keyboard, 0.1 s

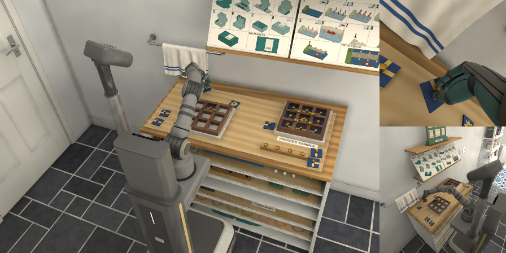R -44 1259 1670, 0 100 -2, 63 1 78, 7, tips 12 29 105, 18 49 105, 4 49 105. Base. Camera 1341, -7 68 73, 99 11 0

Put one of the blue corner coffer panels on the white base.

> a9 r1 s20 k1 e4 l1 x7
